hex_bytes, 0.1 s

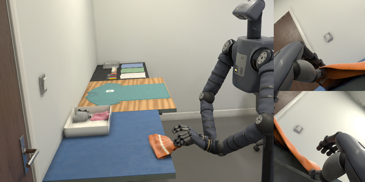R 177 739 1705, -98 17 -13, -17 -99 -3, 50, tips 15 14 124, 21 79 125, 4 79 126, -13 79 122, -28 82 109. L 158 688 1520, -94 33 4, 33 94 -1, 0, tips 15 -37 125, 20 -52 126, 4 -51 126, -12 -47 122, -28 -49 109. Base. Camera 748, -1 26 97, 100 6 0

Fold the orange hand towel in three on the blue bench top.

8087FF7F78008008007A7800800800800800800800800800800800800800800800800800800800800800FFF800800800800800800800800800800800800800800800800800800
